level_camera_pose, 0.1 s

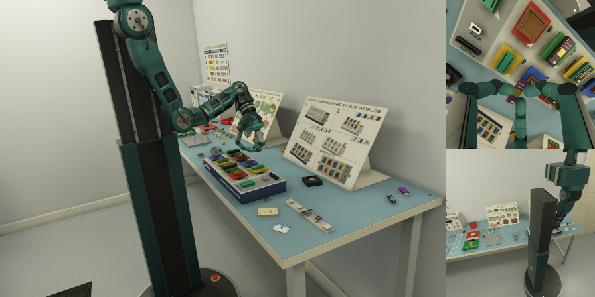R 77 394 1095, 0 100 0, -49 0 87, 17, tips 0 -21 137, 13 8 136, -13 8 136. Base. Camera 509, -4 32 95, 99 11 0
R519598524500600500451500587017t500500500i500500500m500500500 B500500500

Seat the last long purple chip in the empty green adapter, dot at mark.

R519598524499600500450500587003t500503499i498499499m502499499 B439501479
